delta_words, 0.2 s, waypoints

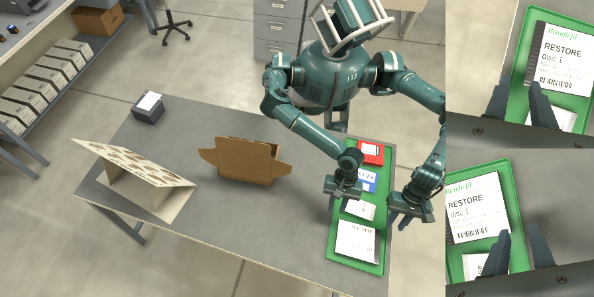R 302 950 368, -7 93 -37, -94 5 32, 25. L 479 957 307, -16 93 -34, -95 -4 32, 25. Base. Camera 1059, -8 83 56, 100 9 0

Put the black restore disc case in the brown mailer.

R left 3 down 15 near 15 close 25 L left 5 down 12 near 14 close 25 B500500500
